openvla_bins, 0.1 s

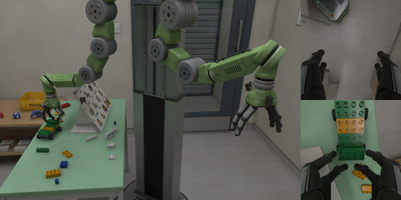R -593 121 1536, -1 93 38, -98 -8 16, 71, tips 18 -43 146, 18 45 147, -18 16 142, -18 -15 142. L 361 96 852, 1 92 39, 99 -7 14, 126, tips 18 74 147, 18 -74 147, -18 -74 147, -18 74 147. Base. Camera 1507, 0 -92 -40

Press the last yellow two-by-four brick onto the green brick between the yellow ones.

128 121 123 128 122 125 153 128 134 128 128 122 128 128 123 128 128 132 128 128 128 128 128 128 128 255 128 128 128 128 128 128 128 128 128 128 128 128 128 128 128
